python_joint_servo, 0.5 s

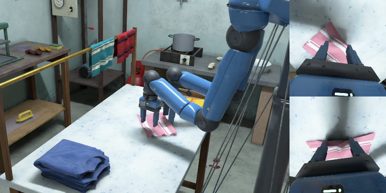R joints -29 2 111 0 -110 -10, 400 -39 39, 4 3 -100, -62 78 0, 70. L joints -19 8 105 3 -112 -80, 457 75 48, 1 -5 -100, 99 -17 2, 57. Torso joints 670. Base. Camera -29 1349 759, 35 -85 -39, -92 -39 5
right.servo_j([-0.499, 0.027, 1.943, 0.008, -1.920, -0.170])
right.gripper.move(0.070)
left.servo_j([-0.333, 0.148, 1.825, 0.047, -1.949, -1.392])
left.gripper.move(0.057)
torso.move(0.670)
base.move(0.000, 0.000, 0.000)

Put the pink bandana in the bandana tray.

left.servo_j([-0.345, 0.214, 1.732, 0.069, -1.934, -1.693])
left.gripper.move(0.066)
